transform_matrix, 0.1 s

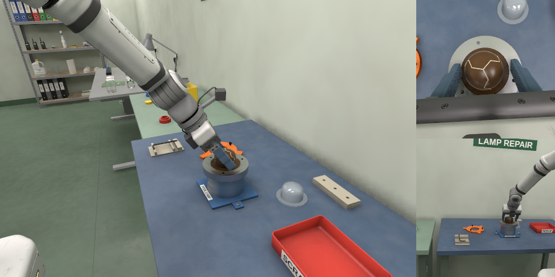R 616 195 105, 56 -10 -82, -17 -99 1, 74. Camera 385 -311 419, 31 85 -42, 93 -36 -4
matrix: 0.813 -0.166 0.559 0.616 -0.133 -0.986 -0.098 0.195 0.567 0.005 -0.824 0.105; gripper: 0.074

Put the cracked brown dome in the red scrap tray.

matrix: 0.813 -0.165 0.558 0.616 -0.133 -0.986 -0.099 0.195 0.567 0.006 -0.824 0.106; gripper: 0.051
